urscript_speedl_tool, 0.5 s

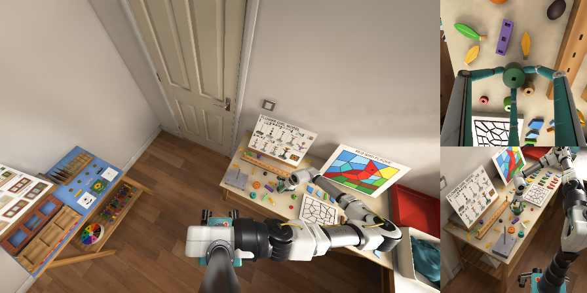R 453 1118 266, -1 100 0, 78 1 62, 48, tips 0 -30 199, 26 16 199, -26 15 199. Base. Camera 1155, -1 87 49, 100 1 0

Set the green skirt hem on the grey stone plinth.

speedl(in_tool([0.134, -0.106, -0.207, 0.00, 0.01, -0.10]), a=5)
rq_move(207)
set_thumb([0.000, 0.000, 0.000])
set_index([0.000, 0.000, 0.000])
set_middle([0.000, 0.000, 0.000])
set_base([0.000, 0.000, 0.000])
